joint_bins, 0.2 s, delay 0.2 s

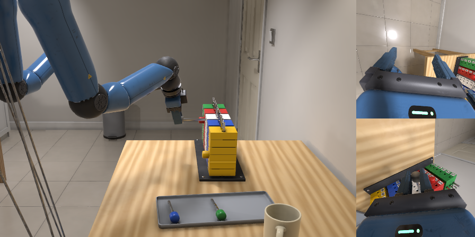R joints -20 14 90 9 -76 55, 583 3 162, 38 31 -87, 48 74 47, 23. L joints 43 -7 120 16 -89 -168, 404 432 183, 47 6 -88, 71 -63 33, 94. Torso joints 792. Base. Camera -96 -1046 529, 52 80 -28, 84 -54 0

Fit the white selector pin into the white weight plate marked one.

137 137 115 133 130 118 39 128 128 128 128 128 128 255 128 128 128 128
